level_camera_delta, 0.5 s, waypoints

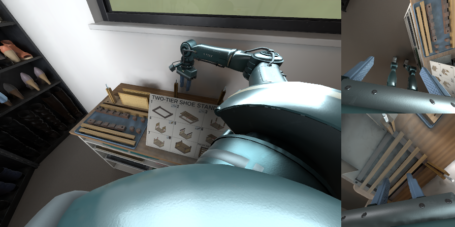R 84 385 576, 1 100 0, -60 0 80, 40. L -458 174 177, 0 100 0, 74 0 67, 110. Base. Head -42 47. Camera 609, 0 73 68, 100 0 0

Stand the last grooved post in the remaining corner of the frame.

R331497466500435501500 L500500500 B500500500
